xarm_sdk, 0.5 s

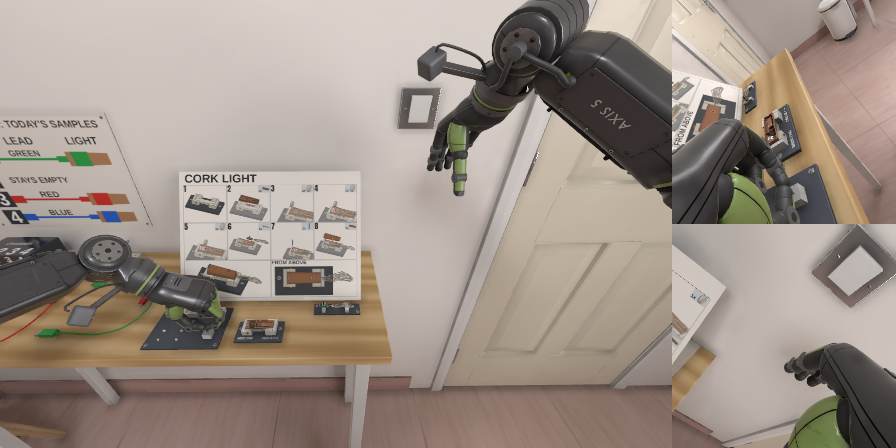R 550 -203 1109, 0 0 -100, 100 0 0, 96, tips 15 -12 123, 21 106 124, 4 106 125, -13 107 122, -28 104 102. L 457 248 822, 1 -14 -99, -8 99 -14, 0, tips 18 -39 106, 19 -51 108, 6 -45 64, -10 -42 58, -22 -42 52. Base. Camera 112 -1 1275, 86 -2 -52, -2 -100 0
right.set_servo_cartesian([549.5, -203.2, 1108.7, -179.8, 0.0, 90.0])
right.set_gripper_position(850)
right.move_thumb(15.0, -12.0, 123.1)
right.move_index(21.1, 105.6, 124.2)
right.move_middle(4.0, 106.3, 125.3)
right.move_ring(-12.5, 106.7, 121.6)
right.move_little(-28.1, 104.4, 102.2)
left.set_servo_cartesian([457.3, 248.1, 821.8, -171.8, -0.1, -175.3])
left.set_gripper_position(0)
left.move_thumb(17.9, -39.0, 105.6)
left.move_index(19.2, -50.6, 108.0)
left.move_middle(6.5, -44.7, 64.0)
left.move_ring(-10.4, -41.9, 57.6)
left.move_little(-21.8, -41.6, 52.3)
base.move(0.0, 0.0, 0.0)

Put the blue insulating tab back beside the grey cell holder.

right.move_thumb(14.9, -12.0, 123.1)
left.set_servo_cartesian([457.1, 248.6, 819.0, -171.8, -0.1, -175.3])
left.move_middle(6.5, -44.8, 64.0)
left.move_ring(-10.6, -42.0, 57.4)
left.move_little(-21.5, -41.7, 52.3)
